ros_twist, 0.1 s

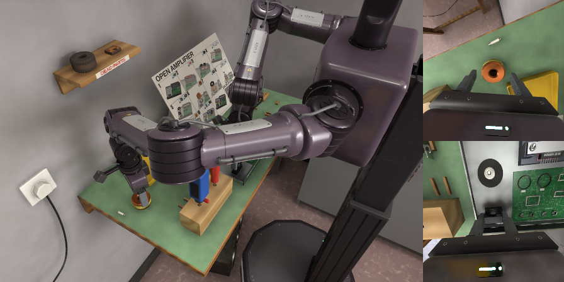R 310 95 50, 0 0 -100, -1 -100 0, 39. L 514 368 53, 0 0 -100, 89 -45 0, 76. Base. Camera 33 731 804, 37 -62 -69, -86 -51 -1

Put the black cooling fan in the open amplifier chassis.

right_twist: {linear: {x: 0.005, y: 0.000, z: -0.029}, angular: {x: 0.00, y: 0.00, z: 0.00}}
right_gripper: {position: 0.029}
left_twist: {linear: {x: 0.000, y: 0.000, z: 0.000}, angular: {x: 0.00, y: 0.00, z: 0.00}}
left_gripper: {position: 0.076}
cmd_vel: {linear: {x: 0.000, y: 0.000}, angular: {z: 0.00}}
